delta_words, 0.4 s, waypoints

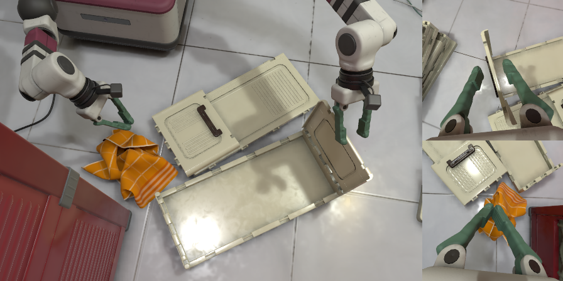R -212 831 337, 52 83 -20, -36 0 -93, 0. L 313 759 282, 14 76 -64, -94 -11 -34, 40. Camera 1003, 0 94 33, 100 0 0

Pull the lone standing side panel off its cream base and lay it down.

R right 0 L down 56 tipaway 3 ccw 5 tipright 5 close 7
